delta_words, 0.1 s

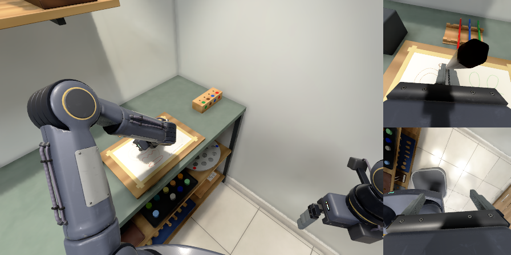R 320 462 127, 0 100 0, 98 0 -20, 110. L -229 587 511, -64 64 43, 56 1 83, 6. Base. Camera 627, 0 71 71, 100 0 0

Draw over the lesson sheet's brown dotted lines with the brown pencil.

R away 1 L right 2 up 1 away 3 tipright 1 close 6 B500500500
